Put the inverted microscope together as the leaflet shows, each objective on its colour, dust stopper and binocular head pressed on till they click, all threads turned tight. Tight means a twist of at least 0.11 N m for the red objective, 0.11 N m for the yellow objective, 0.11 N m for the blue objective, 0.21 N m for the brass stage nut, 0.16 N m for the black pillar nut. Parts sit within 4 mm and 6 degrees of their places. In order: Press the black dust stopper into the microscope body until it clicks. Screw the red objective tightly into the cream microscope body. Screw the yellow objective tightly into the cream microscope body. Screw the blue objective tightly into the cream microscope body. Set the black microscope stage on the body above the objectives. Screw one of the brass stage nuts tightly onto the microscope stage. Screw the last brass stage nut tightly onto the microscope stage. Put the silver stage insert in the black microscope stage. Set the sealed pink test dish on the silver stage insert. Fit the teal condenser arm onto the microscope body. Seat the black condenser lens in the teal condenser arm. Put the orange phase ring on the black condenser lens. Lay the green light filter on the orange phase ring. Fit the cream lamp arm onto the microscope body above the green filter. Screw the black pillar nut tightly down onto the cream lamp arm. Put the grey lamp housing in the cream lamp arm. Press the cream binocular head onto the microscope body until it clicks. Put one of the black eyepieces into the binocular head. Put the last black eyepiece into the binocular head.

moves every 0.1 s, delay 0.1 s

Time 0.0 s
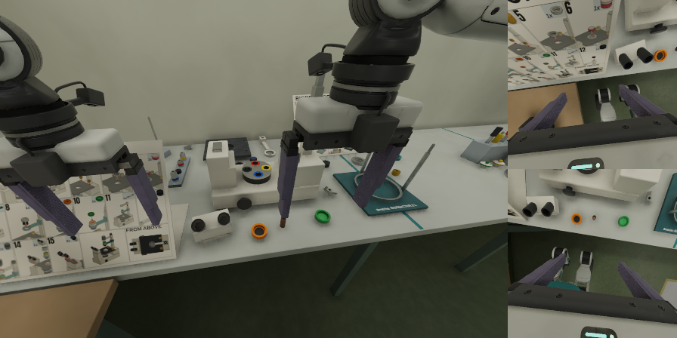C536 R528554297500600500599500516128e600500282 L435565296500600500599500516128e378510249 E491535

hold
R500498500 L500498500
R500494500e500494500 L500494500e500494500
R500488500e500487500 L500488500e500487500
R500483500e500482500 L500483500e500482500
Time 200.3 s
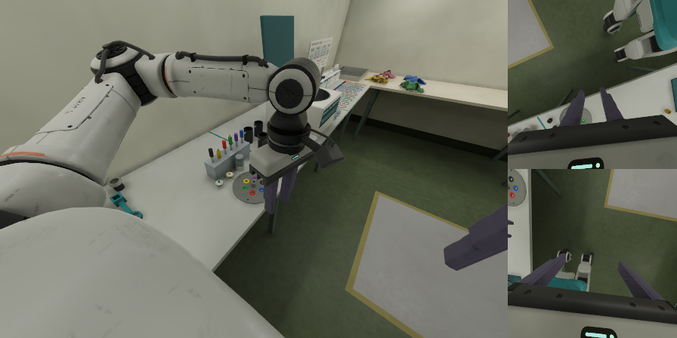C542 R570551256500600500581500441128e610497194 L512583309500600500422500437038e441519333 E536542

B503500515
B504500521
B505500527
R500500501 B506500532
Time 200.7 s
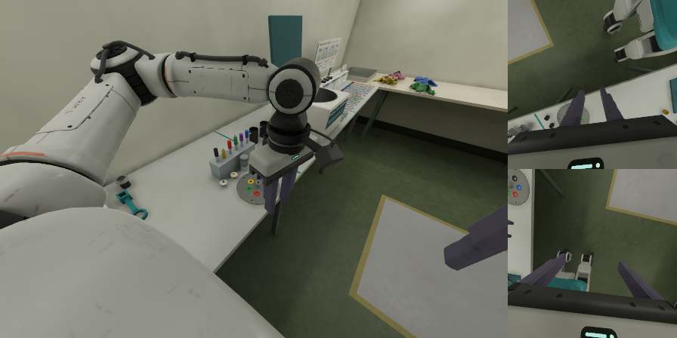C542 R570551256500600500581500441128e610497194 L512583309500600500422500437038e441519333 E536542

B506500538
L499500500 B507500544
B508501549
B509501554
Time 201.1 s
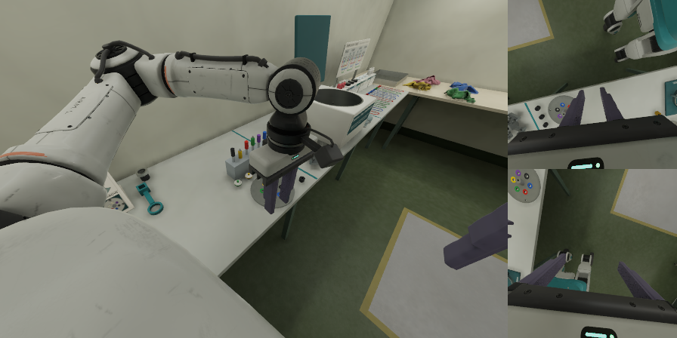C542 R570551256500600500581500441128e610497194 L512583309500600500422500437038e441519333 E536542

B510501559
B510500563
B511500566
R499500500 L499500500 B511501570
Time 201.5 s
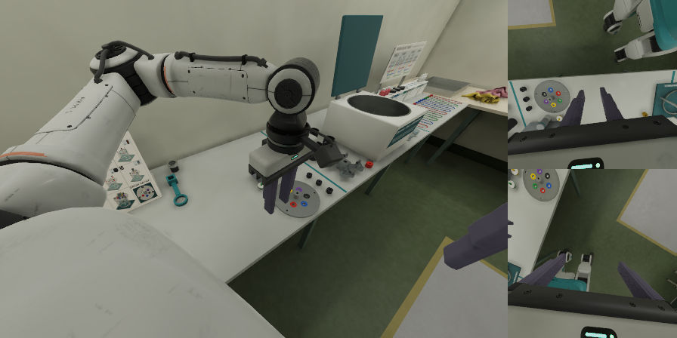C542 R570551256500600500581500441128e610497194 L512583309500600500422500437038e441519333 E536542

B512501573
R499500501 B513501576
B513501578
B513501580
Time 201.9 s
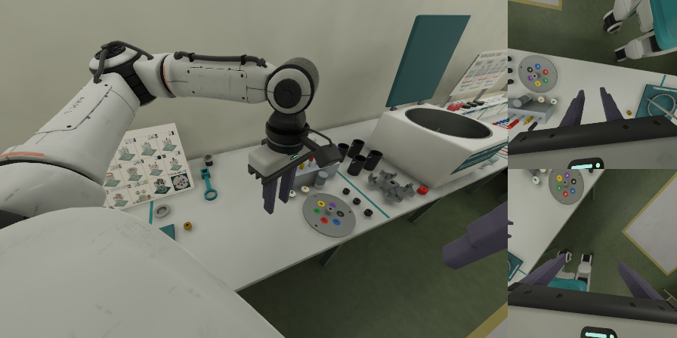C542 R570551256500600500581500441128e610497194 L512583309500600500422500437038e441519333 E536542

B513501582
B513501582
B513501582
L500500500 B514501582
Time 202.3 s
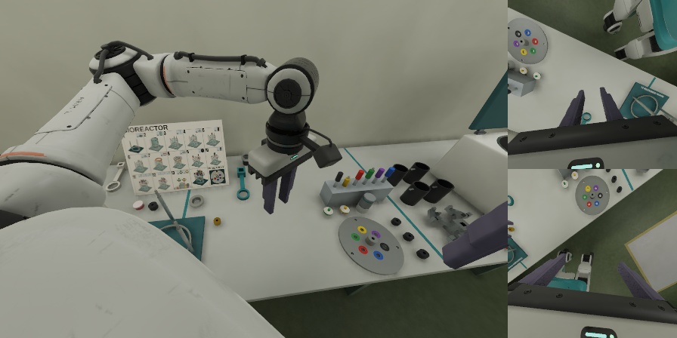C542 R570551256500600500581500441128e610497194 L512583309500600500422500437038e441519333 E536542

B514501582
B513501581
B513501580
B513501578
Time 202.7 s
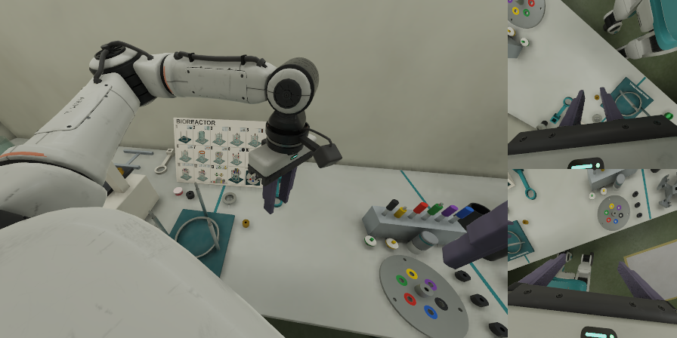C542 R570551256500600500581500441128e611496199 L512584309500600500422500437038e437519332 E536542

B512501575
B512501572
B511501568
B510500565
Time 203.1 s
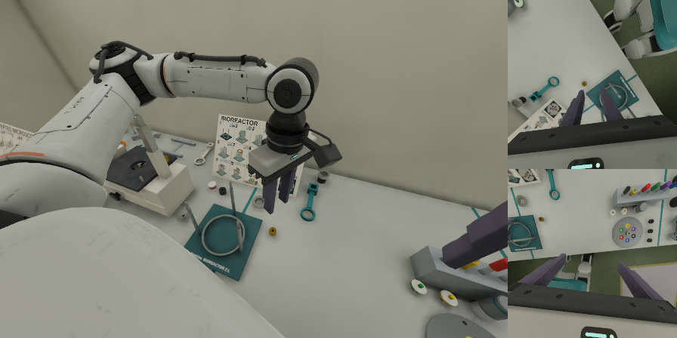C542 R570551256500600500581500441128e611497198 L512583309500600500422500437038e438519333 E536542

B510500561
B510501557
B509501552
R500500500 B508500547
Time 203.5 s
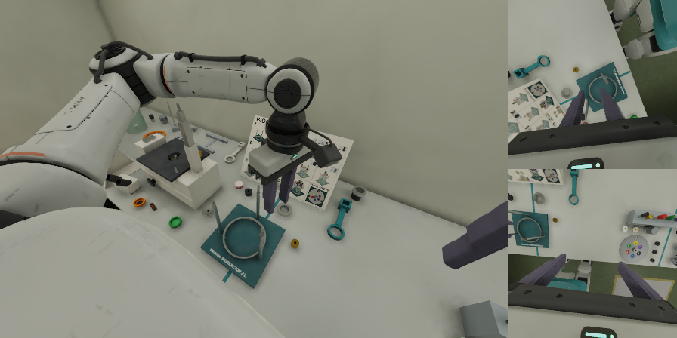C542 R570551256500600500581500441128e610497194 L512583309500600500422500437038e441519333 E536542

B507500542
L501500499 B505500536
L501500500 B504500530
B504500524
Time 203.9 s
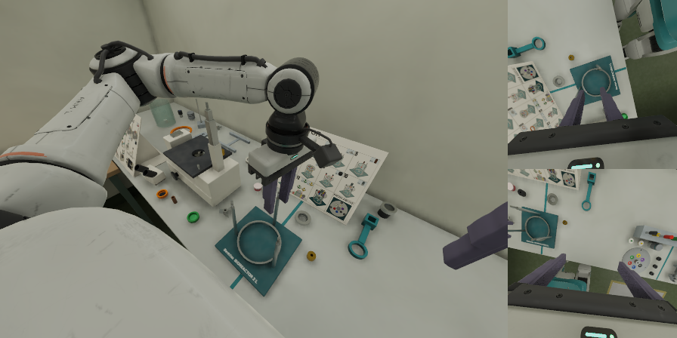C542 R570551256500600500581500441128e610497194 L512584309500600500422500437038e441519333 E536542

B504500519
B502500513
R500500499 L501500500
hold
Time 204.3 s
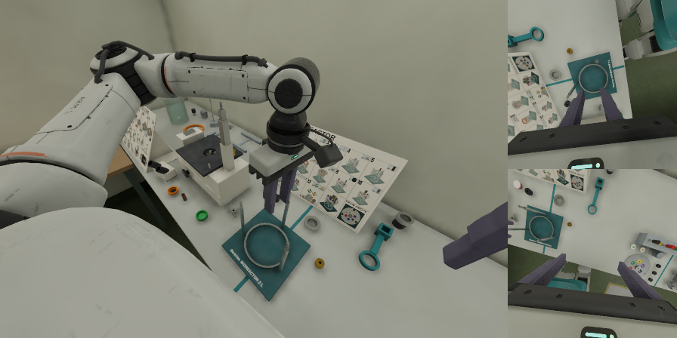C542 R570551256500600500581500441128e610497194 L512584309500600500422500437038e441519333 E536542

hold
hold
hold
hold
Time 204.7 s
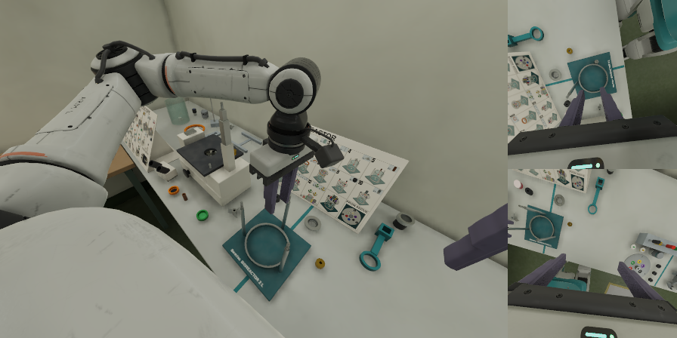C542 R570551256500600500581500441128e610497194 L512583309500600500422500437038e441519333 E536542

L502500499
L511500497
L522500493
L534502489
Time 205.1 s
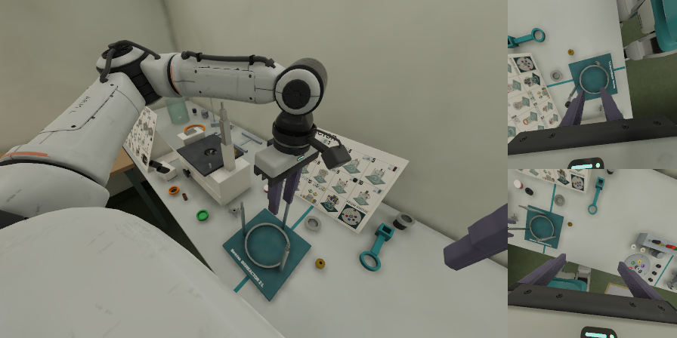C542 R570551256500600500581500441128e611497194 L516583308500600500422500437038e444519333 E536542

L543506486500500500504
L545514486e548502493
L543523486500500499511e543506492
L537532488
